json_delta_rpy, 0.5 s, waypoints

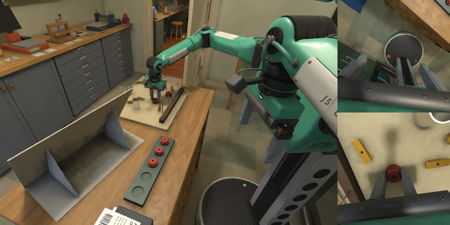R 552 -415 35, 0 1 -100, 91 -42 0, 30. L 332 208 330, 0 0 -100, 0 -100 0, 110. Base. Camera 556 487 614, -8 -80 -60, -100 7 3

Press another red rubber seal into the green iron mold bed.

{"right": {"position": {"x": -2.3, "y": 2.0, "z": 35.9}, "rotation": {"roll": 0.0, "pitch": 0.1, "yaw": 0.0}, "grip": 0.00}, "left": {"position": {"x": 0.1, "y": -0.1, "z": 0.0}}, "base": {"forward": -0.1, "left": -0.2, "turn_left": 0.0}}
